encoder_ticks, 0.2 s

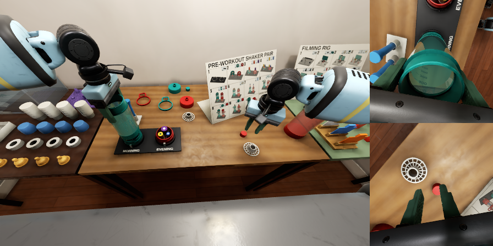R joints 114 59 -95 112 88 -85 82, 462 -298 111, 0 0 -100, 50 87 0, 29. L joints 130 43 -101 100 101 -88 141, 506 222 205, 0 0 -100, -100 9 0, 83. Torso joints 433. Base. Camera 175 -4 518, 63 -4 -77, -6 -100 0
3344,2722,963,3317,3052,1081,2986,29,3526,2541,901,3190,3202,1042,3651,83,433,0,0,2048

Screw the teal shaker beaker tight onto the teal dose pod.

3344,2722,963,3317,3052,1081,2986,29,3508,2547,897,3199,3189,1060,3654,73,433,0,0,2048
